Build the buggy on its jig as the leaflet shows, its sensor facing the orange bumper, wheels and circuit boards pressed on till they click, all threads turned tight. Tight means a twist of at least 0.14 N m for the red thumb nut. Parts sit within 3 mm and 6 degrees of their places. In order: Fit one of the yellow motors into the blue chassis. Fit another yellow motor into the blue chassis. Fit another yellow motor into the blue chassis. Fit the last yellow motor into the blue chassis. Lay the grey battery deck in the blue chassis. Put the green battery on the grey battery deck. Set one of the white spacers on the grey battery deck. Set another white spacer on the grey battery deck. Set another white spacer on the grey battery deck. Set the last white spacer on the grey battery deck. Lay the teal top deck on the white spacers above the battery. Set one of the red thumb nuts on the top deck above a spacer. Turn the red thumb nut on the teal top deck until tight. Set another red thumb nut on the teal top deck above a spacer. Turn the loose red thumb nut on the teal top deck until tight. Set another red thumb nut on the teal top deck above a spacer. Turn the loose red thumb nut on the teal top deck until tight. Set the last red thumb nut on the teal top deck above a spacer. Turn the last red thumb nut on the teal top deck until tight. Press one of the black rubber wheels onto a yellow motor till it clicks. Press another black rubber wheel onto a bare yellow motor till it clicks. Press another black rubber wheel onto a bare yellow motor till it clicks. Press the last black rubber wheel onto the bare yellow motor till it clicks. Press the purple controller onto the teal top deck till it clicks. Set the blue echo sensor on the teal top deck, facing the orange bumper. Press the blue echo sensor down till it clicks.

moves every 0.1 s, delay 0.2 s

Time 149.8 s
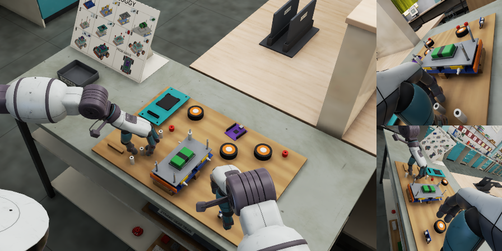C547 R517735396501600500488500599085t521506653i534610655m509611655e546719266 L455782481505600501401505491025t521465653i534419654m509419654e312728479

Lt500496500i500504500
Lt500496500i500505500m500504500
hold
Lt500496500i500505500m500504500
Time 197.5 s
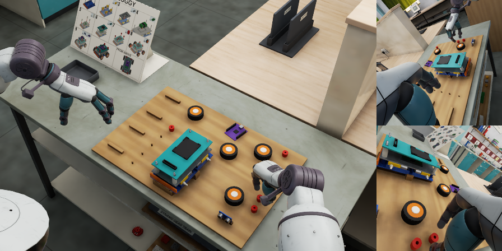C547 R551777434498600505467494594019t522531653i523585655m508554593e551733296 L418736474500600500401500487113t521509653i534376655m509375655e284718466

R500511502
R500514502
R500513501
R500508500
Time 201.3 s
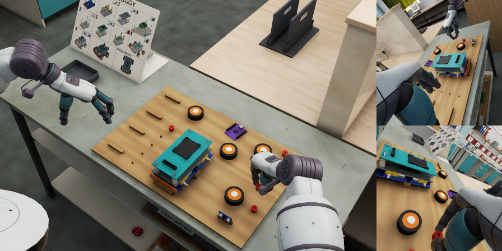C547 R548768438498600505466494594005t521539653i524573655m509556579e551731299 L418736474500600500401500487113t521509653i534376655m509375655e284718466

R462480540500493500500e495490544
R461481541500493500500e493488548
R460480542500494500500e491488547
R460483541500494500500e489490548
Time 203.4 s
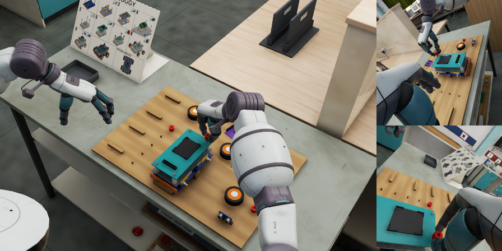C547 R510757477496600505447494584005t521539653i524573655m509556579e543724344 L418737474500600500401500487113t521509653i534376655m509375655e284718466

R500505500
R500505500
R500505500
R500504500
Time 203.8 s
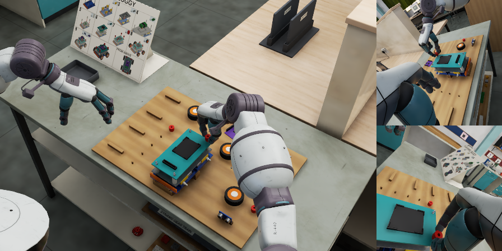C547 R510758477496600505447494584005t521539653i524573655m509556579e543725344 L418737474500600500401500487113t521509653i534376655m509375655e284718466

R500503499
R500500500
hold
hold
hold
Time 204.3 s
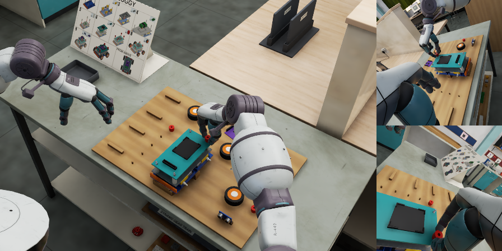C547 R510759477496600505447494584005t521540653i524574655m509556579e543726344 L418737474500600500401500487113t521509653i534376655m509375655e284718466

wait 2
Rt502511497i502490497
Rt501502499i501498499m500500502
Rt499495500i500505500m500500503
Rt497496500i502504500m500500504
Rt491499500i507502500
Rt487504500i512496500m500500503
Rt487508500i513493500
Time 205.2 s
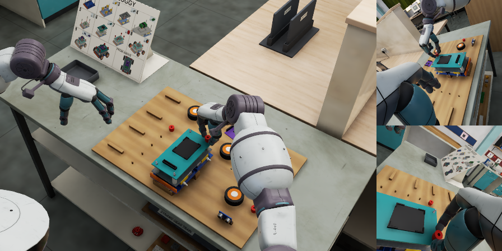C547 R510759477496600505447494584010t521537653i525577655m509556582e543726344 L418737474500600500401500487113t521509653i534376655m509375655e284718466

Rt492508500i507492500m500500502
Rt500509500i500492499
Rt507510499i495490498m500500501
Rt509510499i494490497m500500501
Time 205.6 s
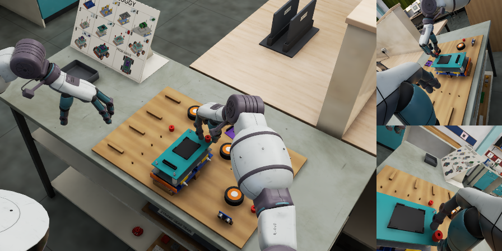C547 R510759477496600505447494584001t506542653i539571655m509556585e543726344 L418737474500600500401500487113t521509653i534376655m509375655e284718466

Rt509505500i496494498
Rt509504500i496494498m500500501
Rt510505499
Rt511505498i495494497
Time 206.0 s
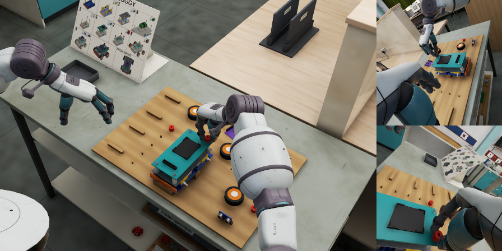C547 R510759477496600505447494584000t508547653i535567655m509556586e543726344 L418737474500600500401500487113t521509653i534376655m509375655e284718466

Rt512506498i494494497
Rt513507497i494493496m500500501
R500500499t513508497i495492496
Ri497491497
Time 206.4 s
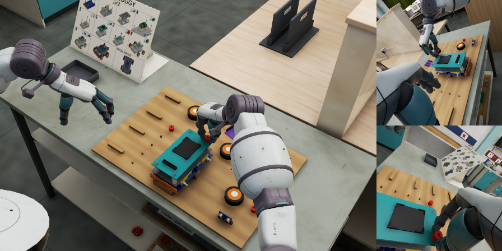C547 R510759477496600505446494584001t513542653i530571655m509556587e543726344 L418737474500600500401500487113t521509653i534376655m509375655e284718466

Rt510511497
Rt505498500i499502500
Rt503495500i499504500
Rt501495500
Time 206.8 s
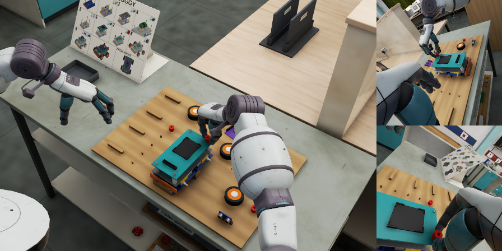C547 R511760477496600505447494584005t520540653i524574656m509556587e543726344 L418737474500600500401500487113t521509653i534376655m509375655e284718466

Rt495498500i504502500
Rt488503500i511498500
Rt485507500i514494500
Rt489509499i511492499
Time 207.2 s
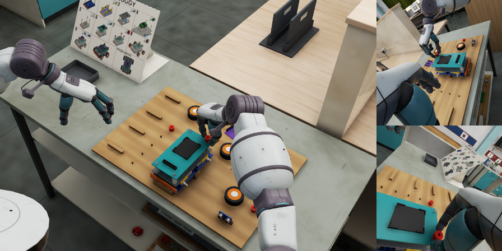C547 R510759477496600505447494584011t521535653i524578655m509556587e543726344 L418737474500600500401500487113t521509653i534376655m509375655e284718466

Rt497509500i504491499
Rt504510500i497490498
Rt508510499i494489497
Rt510506500i495493498
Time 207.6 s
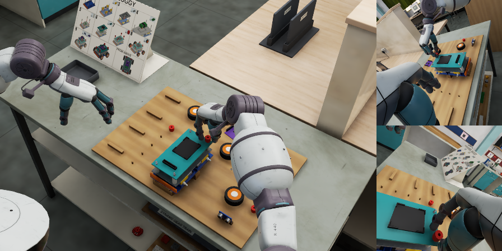C547 R510759477496600505447494584000t506544653i539570655m509556587e543726344 L418737474500600500401500487113t521509653i534376655m509375655e284718466

Rt510505499i496494498
Rt510505499i496494497
Rt510506498i495494497
Rt511507498i495494497
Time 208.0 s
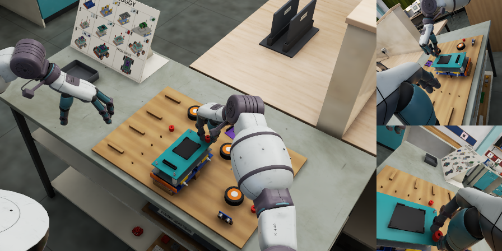C547 R510759477496600505447494584000t510545654i535568655m509556587e543726344 L418737474500600500401500487113t521509653i534376655m509375655e284718466

Rt511507497i494493496
Rt511508497i495492496
Rt511509497i496491497
Ri498491497
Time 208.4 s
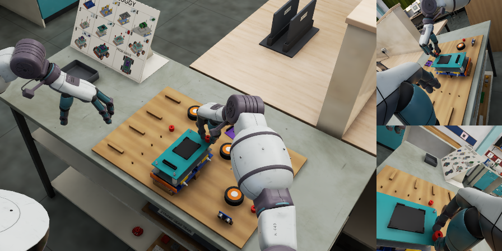C547 R510760477496600505446494584003t516541653i528572655m509556587e543726344 L418737474500600500401500487113t521509653i534376655m509375655e284718466

Rt504499500i498501500
Rt503497500i499504500
Rt502496500i499505500
Rt497497500i502503500
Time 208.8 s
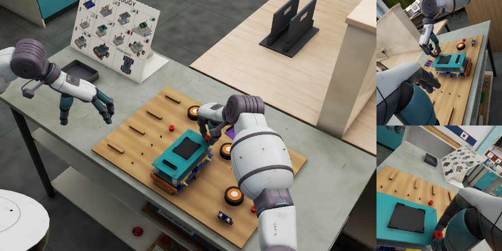C547 R510760477496600505447494584005t521539653i524574655m509556587e543726344 L418737474500600500401500487113t521509653i534376655m509375655e284718466

Rt490500500i508500500
Rt485505500i513495500
Rt486509500i513492500
Rt493509499i507492499
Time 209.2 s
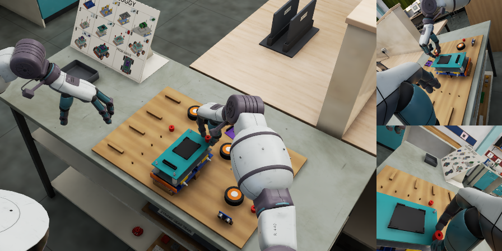C547 R510759477496600505447494584011t518536653i527578655m509556587e543726344 L418737474500600500401500487113t521509653i534376655m509375655e284718466

Rt502510499i500491498
Rt508510499i495489498
Rt509509499i494490498
Rt509505500i495494498
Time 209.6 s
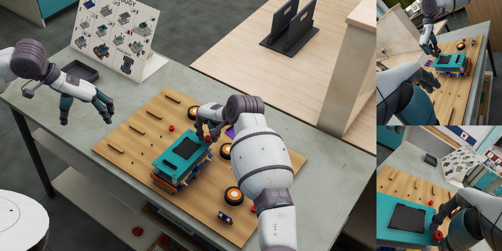C547 R510759477496600505447494584000t506545653i538568654m509556587e543726344 L418737474500600500401500487113t521509653i534376655m509375655e284718466

Rt510505499
Rt511505499i496495497
Rt511506498i495495497
Rt512506498i494494497
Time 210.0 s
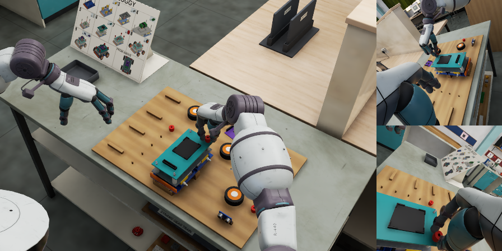C547 R510759477496600505447494584000t509545653i534568655m509556587e543726344 L418737474500600500401500487113t521509653i534376655m509375655e284718466

Rt513507497i495493496
Rt513509497i495492496
Rt512510497i497490497
Ri499490497
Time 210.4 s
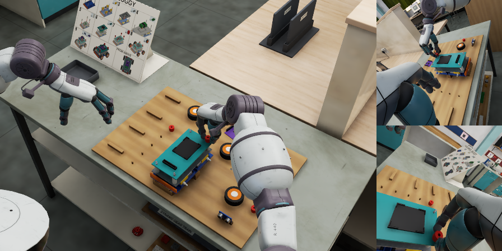C547 R510759477496600505447494584003t514541653i528573655m509556587e543726344 L418737474500600500401500487113t521509653i534376655m509375655e284718466

Rt502498500i499502500
Rt501495500i500504500
Rt499495500
Rt493498500i506501500
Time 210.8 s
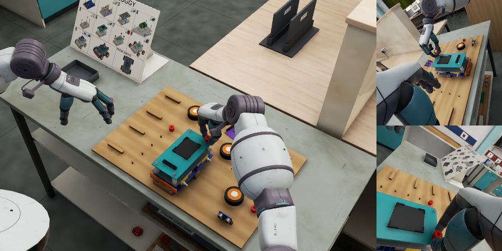C547 R511760477496600505447494584005t522540653i524574655m509556587e543726344 L418737474500600500401500487113t521509653i534376655m509375655e284718466

Rt487503500i512497500
Rt485508500i514493500
Rt490509499i510492499
Rt498509500i502492499
